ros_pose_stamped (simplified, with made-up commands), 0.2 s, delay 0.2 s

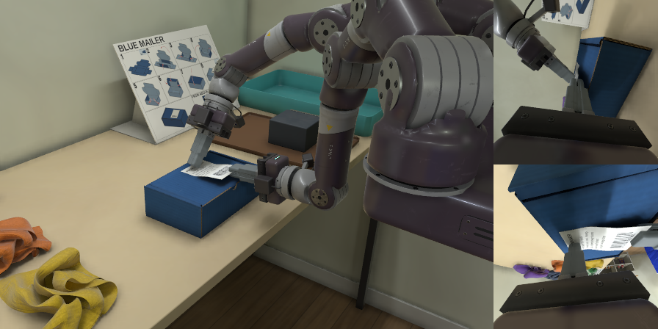R 602 -14 94, -2 59 -81, -100 -5 -2, 0. L 503 -41 91, 99 1 -12, -12 -1 -99, 0. Base. Camera -90 764 586, 52 -74 -43, -81 -59 4
right_pose: {position: {x: 0.6020, y: -0.0144, z: 0.0937}, orientation: {x: -0.690, y: 0.653, z: 0.221, w: 0.221}}
right_gripper: {position: 0.0000}
left_pose: {position: {x: 0.5031, y: -0.0407, z: 0.0909}, orientation: {x: -0.534, y: 0.526, z: -0.466, w: 0.470}}
left_gripper: {position: 0.0003}
base: {forward: 0.0000, left: 0.0000, turn_left: 0.000}

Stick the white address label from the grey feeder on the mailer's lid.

right_pose: {position: {x: 0.6013, y: -0.0140, z: 0.0884}, orientation: {x: -0.690, y: 0.654, z: 0.220, w: 0.219}}
left_pose: {position: {x: 0.4918, y: -0.0416, z: 0.0941}, orientation: {x: -0.536, y: 0.529, z: -0.463, w: 0.467}}
left_gripper: {position: 0.0103}
base: {forward: 0.0002, left: -0.0001, turn_left: 0.000}
